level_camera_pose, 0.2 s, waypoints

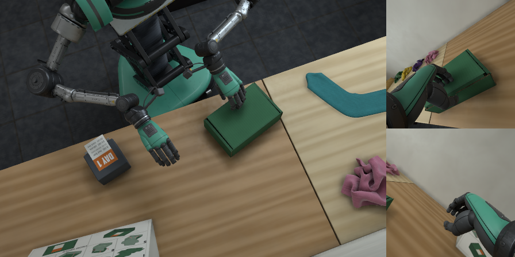R -132 1206 354, 37 80 -46, 48 -59 -65, 23, tips 15 28 124, 21 65 126, 4 66 125, -13 66 122, -27 68 109. L 57 1287 575, 11 98 -15, -62 18 76, 41, tips 15 -20 124, 21 -74 125, 4 -77 125, -13 -74 121, -27 -72 109. Base. Camera 2180, -5 94 35, 100 5 0
R467801339537580454548441435023t500500500i500500500m500500500r500500500l500500500 L514822394511598485438518576041t500500500i500500500m500500500r500500500l500500500 B500500500

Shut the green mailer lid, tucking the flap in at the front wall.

L514825394509599488438515577039t500498500i500501500m500502500r500501500
